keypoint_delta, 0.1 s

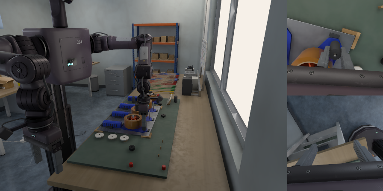R -287 372 471, 0 100 0, -88 0 48, 84. L -2 481 938, 0 100 0, -7 0 -100, 24. Base. Camera 551, 0 32 95, 100 1 0

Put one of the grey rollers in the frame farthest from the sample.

R500500500 L500504500501499524498499477 B500500500
